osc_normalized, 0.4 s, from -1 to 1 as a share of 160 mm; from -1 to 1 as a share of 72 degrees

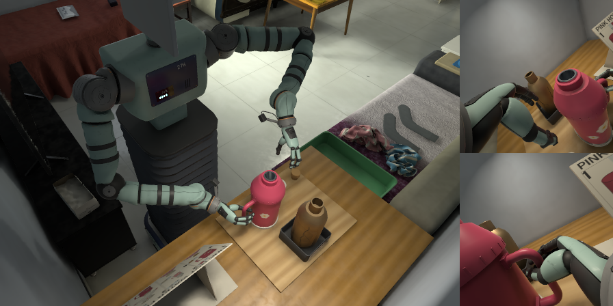R 462 24 932, 38 89 -26, 92 -40 0, 5, tips 12 30 104, 18 48 105, 3 48 105. L 430 203 1067, 8 -23 -97, -99 13 -11, 66, tips 13 0 104, 18 -79 106, 3 -79 106. Base. Camera 860 -420 1924, -50 43 -75, 63 77 2

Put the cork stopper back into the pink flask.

[0.000, 0.000, 0.000, 0.000, 0.000, 0.000, 0.87, 0.000, 0.000, 0.000, 0.000, 0.000, 0.000, 0.000, 0.000, 0.000, -0.070, 0.329, -0.334, -0.066, 0.006, 0.217, -0.64, 0.000, 0.000, 0.000, 0.000, 0.000, 0.000, 0.000, 0.000, 0.000, 0.000, 0.000, 0.000]
